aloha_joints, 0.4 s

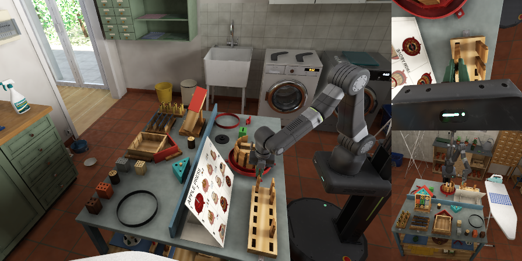R joints -28 38 84 0 58 126, 538 178 157, 0 0 -100, -99 14 0, 7. Torso joints 467. Base. Camera 720 960 979, 12 -80 -59, -99 -12 -4
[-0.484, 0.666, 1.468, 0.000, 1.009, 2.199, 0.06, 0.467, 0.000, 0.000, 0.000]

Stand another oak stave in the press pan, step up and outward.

[-0.484, 0.542, 1.351, 0.000, 1.253, 2.199, 0.00, 0.467, 0.000, 0.000, 0.000]
